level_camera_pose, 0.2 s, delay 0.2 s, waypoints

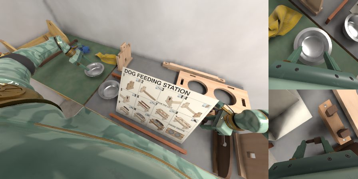R 396 520 112, -19 97 18, 70 0 72, 51. L -355 489 532, 50 87 3, 7 0 -100, 74. Base. Camera 574, 0 84 54, 100 0 0
R599630278481597518570500572051 L411622383550587503507500400074 B500500500

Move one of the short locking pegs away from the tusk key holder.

R599634277480596518570501572041 L411622383549587504508500400073
